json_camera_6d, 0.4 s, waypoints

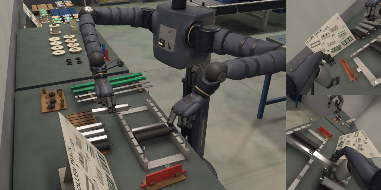R -144 59 1288, 5 91 40, 34 36 -87, 32, tips 15 23 124, 23 69 126, 7 70 125, -10 41 56, -22 41 51. L 137 111 1019, 2 87 49, 94 -19 29, 43, tips 15 -18 124, 23 -76 125, 6 -75 125, -10 -40 66, -21 -39 60. Base. Camera 830, -2 -87 -49
{"right": {"position": [-0.144, 0.059, 1.288], "rotation": [0.937, -0.184, 0.296, 0.345, 0.364, -0.865], "gripper": 0.032, "thumb": [0.015, 0.023, 0.124], "index": [0.023, 0.069, 0.126], "middle": [0.007, 0.070, 0.125], "ring": [-0.010, 0.041, 0.056], "little": [-0.022, 0.041, 0.051]}, "left": {"position": [0.137, 0.111, 1.019], "rotation": [-0.346, -0.449, 0.823, 0.938, -0.185, 0.293], "gripper": 0.043, "thumb": [0.015, -0.018, 0.124], "index": [0.023, -0.076, 0.125], "middle": [0.006, -0.075, 0.125], "ring": [-0.010, -0.040, 0.066], "little": [-0.021, -0.039, 0.060]}, "base": [0.000, 0.000, 0.000]}

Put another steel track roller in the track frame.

{"right": {"position": [-0.028, 0.086, 1.232], "rotation": [0.940, -0.177, 0.293, 0.342, 0.461, -0.819], "gripper": 0.017, "thumb": [0.016, 0.034, 0.122], "index": [0.023, 0.064, 0.125], "middle": [0.007, 0.065, 0.124], "ring": [-0.010, 0.042, 0.056], "little": [-0.022, 0.041, 0.051]}, "left": {"position": [0.138, 0.111, 1.019], "rotation": [-0.349, -0.452, 0.821, 0.937, -0.184, 0.296], "gripper": 0.043, "thumb": [0.015, -0.017, 0.124], "index": [0.023, -0.076, 0.125], "middle": [0.006, -0.075, 0.125], "ring": [-0.010, -0.041, 0.066], "little": [-0.021, -0.039, 0.059]}, "base": [0.000, 0.000, 0.000]}
